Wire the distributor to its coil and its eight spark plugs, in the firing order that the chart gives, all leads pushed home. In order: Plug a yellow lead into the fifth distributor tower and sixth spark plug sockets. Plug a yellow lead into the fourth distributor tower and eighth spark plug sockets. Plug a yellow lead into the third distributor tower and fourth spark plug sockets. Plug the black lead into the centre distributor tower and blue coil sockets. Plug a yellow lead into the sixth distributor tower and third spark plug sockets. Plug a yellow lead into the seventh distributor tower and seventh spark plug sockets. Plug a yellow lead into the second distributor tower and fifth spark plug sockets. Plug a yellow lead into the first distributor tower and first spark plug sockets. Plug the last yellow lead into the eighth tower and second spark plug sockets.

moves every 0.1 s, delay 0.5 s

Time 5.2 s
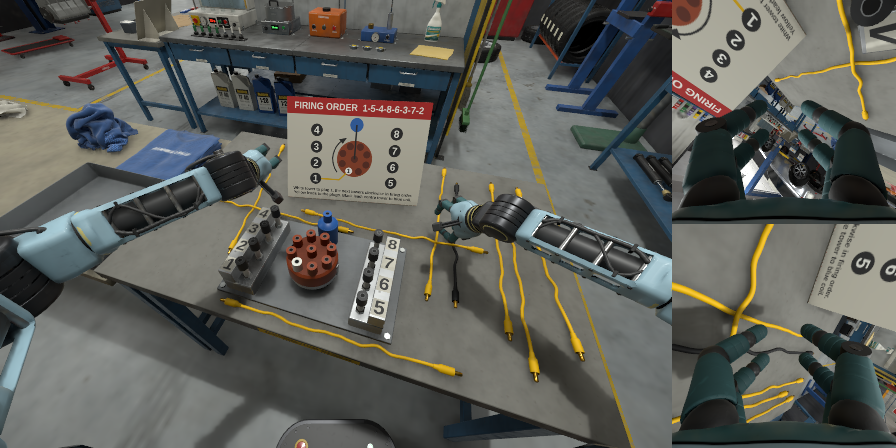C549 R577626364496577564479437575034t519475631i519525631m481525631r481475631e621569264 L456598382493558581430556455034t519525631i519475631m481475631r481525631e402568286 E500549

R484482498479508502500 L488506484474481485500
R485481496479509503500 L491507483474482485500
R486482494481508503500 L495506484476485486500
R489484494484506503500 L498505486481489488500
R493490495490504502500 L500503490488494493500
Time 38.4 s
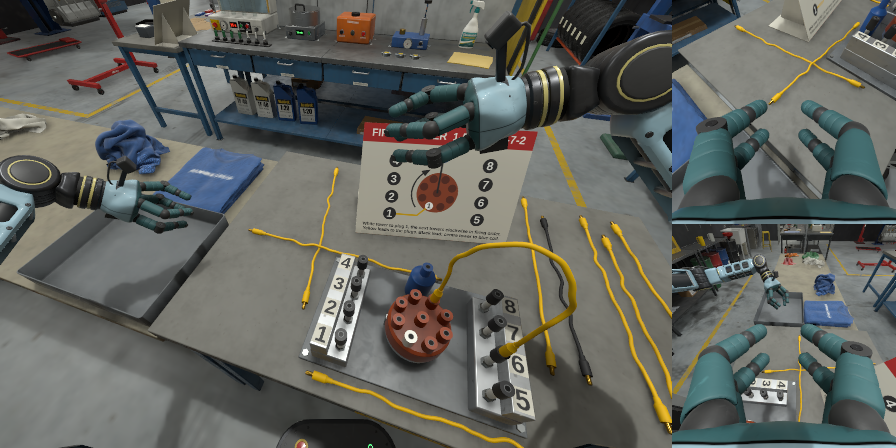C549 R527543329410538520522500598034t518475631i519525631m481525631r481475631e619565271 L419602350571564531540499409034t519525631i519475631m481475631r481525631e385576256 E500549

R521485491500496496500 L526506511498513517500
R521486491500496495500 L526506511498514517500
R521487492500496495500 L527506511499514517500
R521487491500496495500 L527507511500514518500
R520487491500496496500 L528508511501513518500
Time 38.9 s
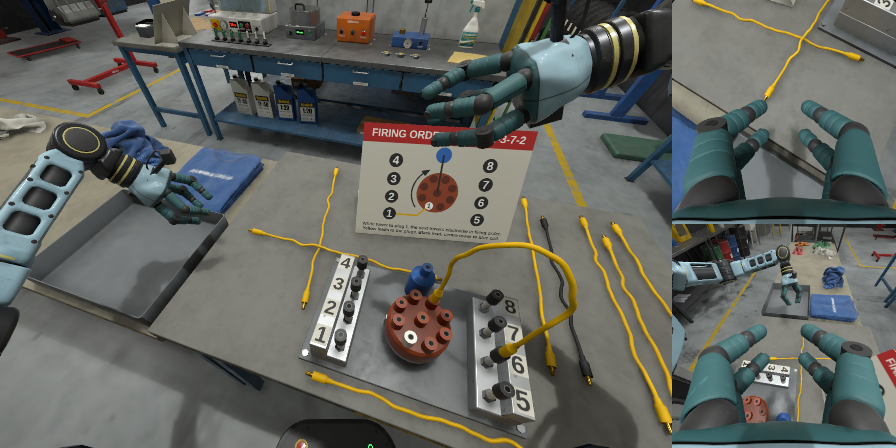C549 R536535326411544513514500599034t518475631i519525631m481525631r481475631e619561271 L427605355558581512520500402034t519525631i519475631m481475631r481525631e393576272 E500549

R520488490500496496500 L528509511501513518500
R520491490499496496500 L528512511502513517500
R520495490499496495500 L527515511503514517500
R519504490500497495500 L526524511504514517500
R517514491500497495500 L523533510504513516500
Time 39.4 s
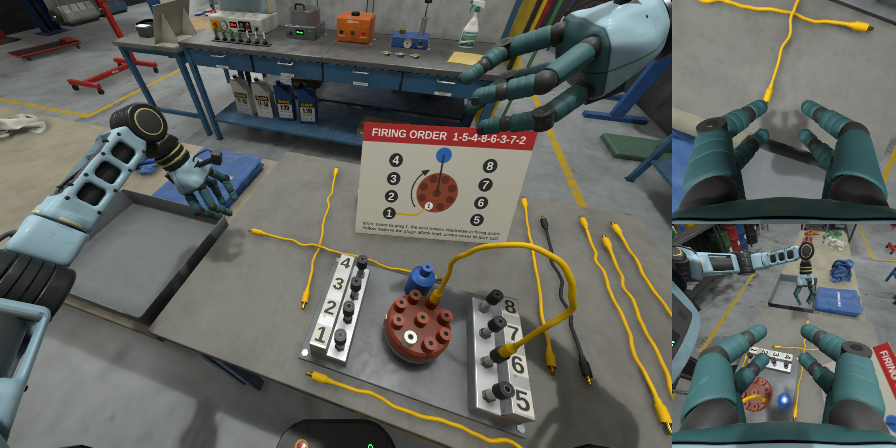C549 R546530322414550507508500600034t518475631i519525631m481525631r481475631e620557272 L438609360536593499499500400034t519525631i519475631m481475631r481525631e404573285 E500549

R513524493500497496500 L518538506503510512500
R508528495 L510537503503507508500
R503520497 L504525500
R500510498 L500512499
R498502498
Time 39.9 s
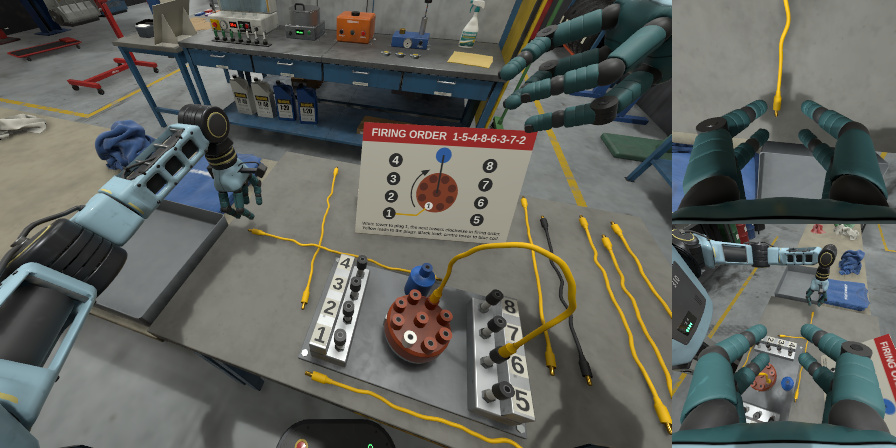C549 R555528318417556502503500600034t518475631i519525631m481525631r481475631e620554271 L450616366510599498478500402034t519525631i519475631m481475631r481525631e417570294 E500549

L499501499500500500500
L499500499
hold
hold
hold
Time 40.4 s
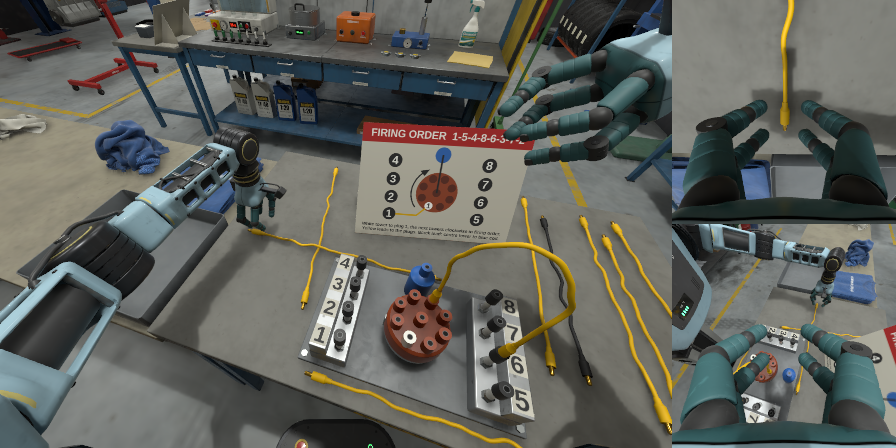C549 R558537317418558500501500600034t518475631i519525631m481525631r481475631e623557265 L453628367500600500470500405034t519525631i519475631m481475631r481525631e424574296 E500549

R498499498 L499499498
L498499497
R498499498
hold
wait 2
L499514498501500501500t500495500i500505500m500505500r500495500
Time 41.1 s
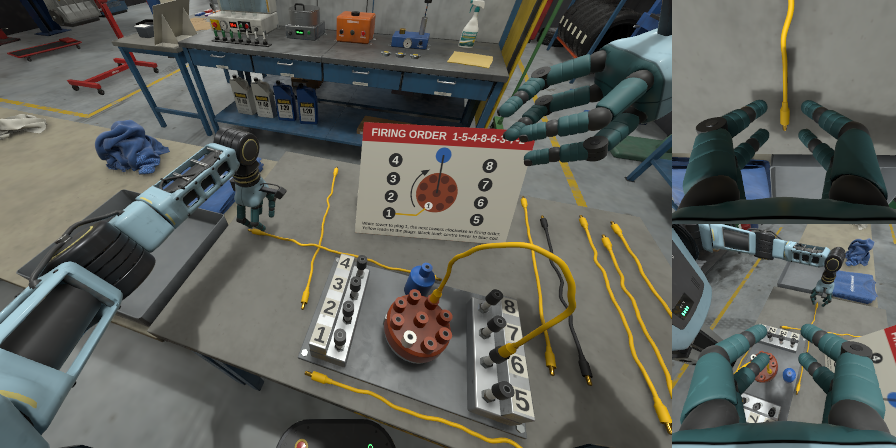C549 R558537317419558500501500600034t518475631i519525631m481525631r481475631e623557265 L453628367500600500470500405034t519525631i519475631m481475631r481525631e425574296 E500549

L499527497
L499534497t500495500i500505500m500505500r500495500
L499531498t500496499i500506499m500506499r500494499
L500524499t500490497i500515495m500515495r500485495
L499517498t500499500i500501500m500501500r500499500
L499510498
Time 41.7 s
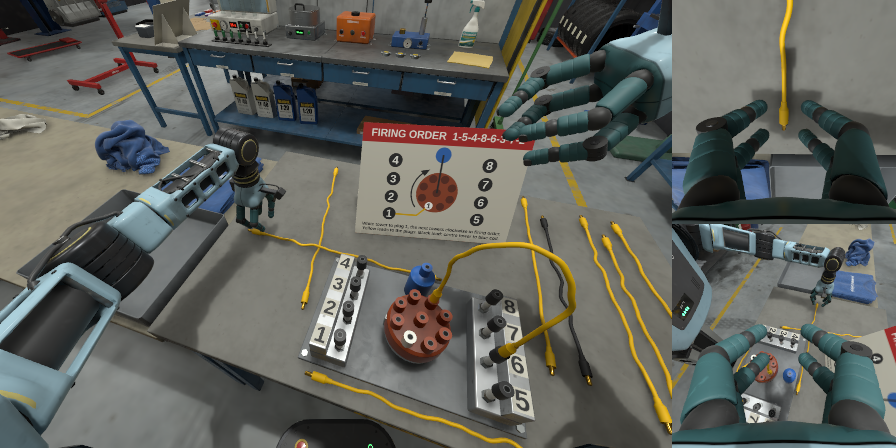C549 R557537317419558500501500600034t518475631i519525631m481525631r481475631e623557265 L453628367500600500470500405034t519525631i519475631m481475631r481525631e424574296 E500549

L499506498m500493502r500507502
Lm500495502
Lm500498501
Li500497500
Lt500497500i500503500m500505500r500496500
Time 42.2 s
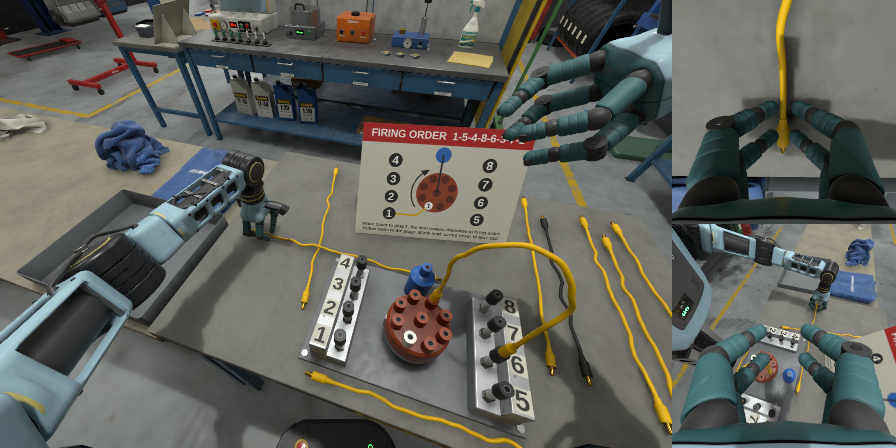C549 R557537317419558500501500600034t518475631i519525631m481525631r481475631e623557265 L453642367499600500470500405011t519515630i519487629m481487629r481513629e427578295 E500549

hold
Lt500496500m500505500
Lt500496500i500504500m500505500r500495500
L499502499t500496500i500504500m500505500
Lt500497499i500505498m500507498r500494498
Lt500489494i500518491m500521490r500480490
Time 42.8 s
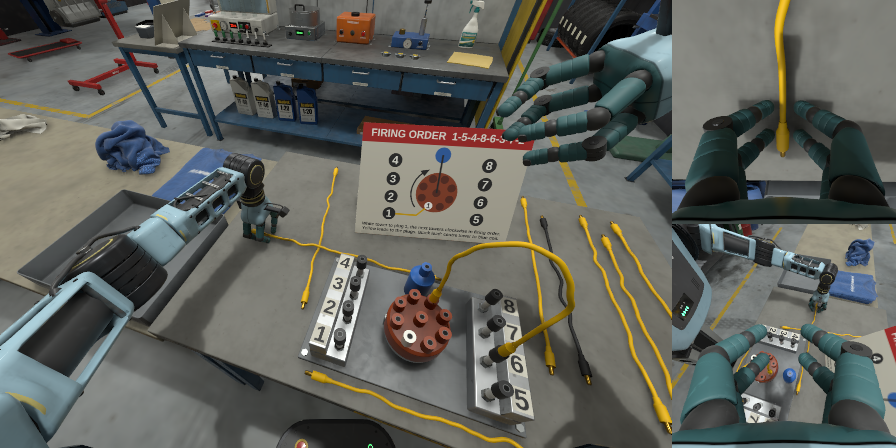C549 R557537317419558500501500600034t518475631i519525631m481525631r481475631e623557266 L453643367499600501470500405019t519518631i519482631m481482631r481519631e427579295 E500549

Lt500482490i500528483m500532481r500469482
Lt500480490i500529482m500534479r500466480
Lt500479489i500530481m500535478r500466479
Li500531480r500466478
L499497498r500466478
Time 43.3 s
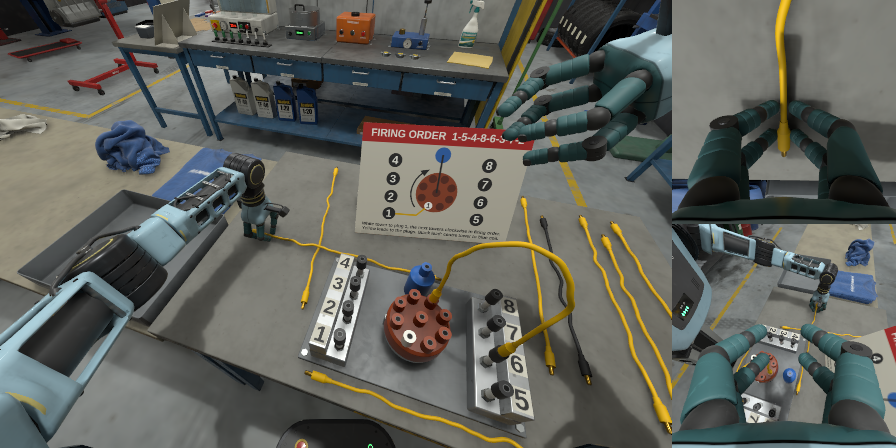C549 R557537317419558500501500600034t518475631i519525631m481525631r481475631e623557266 L453643367499600501470501405008t519512630i519488630m481486631r481514631e427579295 E500549

L499492498
L499484499e496492502
L499478499
L499482498
L500490498
hold
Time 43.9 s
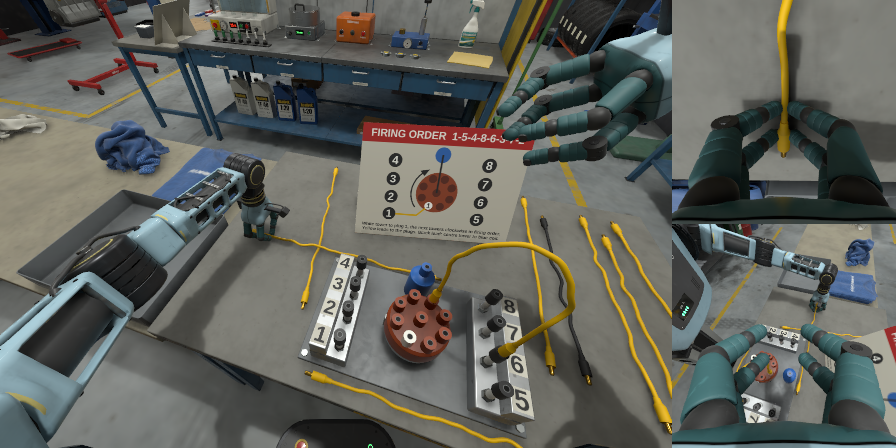C549 R557537317419558500501500600034t518475631i519525631m481525631r481475631e623557265 L453643367499600501470500405003t518511629i519491629m481488630r481512630e427579295 E500549

hold
hold
hold
hold
hold
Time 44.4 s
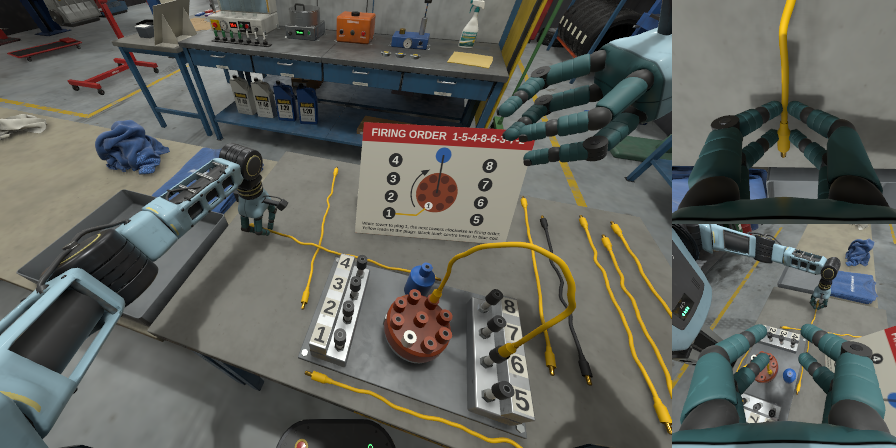C549 R557536317419558500501500600034t518475631i519525631m481525631r481475631e623557265 L453636367499600501470500405003t518511629i519491629m481488630r481512630e425576295 E500549

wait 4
R496512503500500495500 L497499492500496499500
R493526508500501490500 L496498486500491499500
R489542513500503485500e496502507 L494497480499486497500
R487550517500504481500e494502510 L493497477499483496500
R487554519500504479500 L491497473499481495500
R487555520500504478500 L491498469499481496500
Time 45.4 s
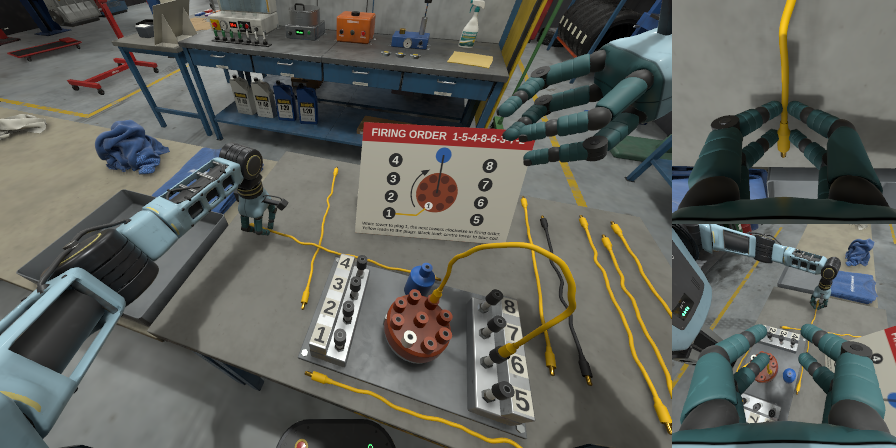C549 R557536317419558500501500600034t518475631i519525631m481525631r481475631e623557265 L453636367499600501470500405003t518511629i519491629m481488630r481512630e425576295 E500549

R487556520500504478500 L490500465499481498500
R487556520499504477500 L490501462499481500500
R487557520499504477500 L490501460499481500500
R487557520499504478500 L489500461499481500500
R488557520499504478500 L489500461499481500500e475499475
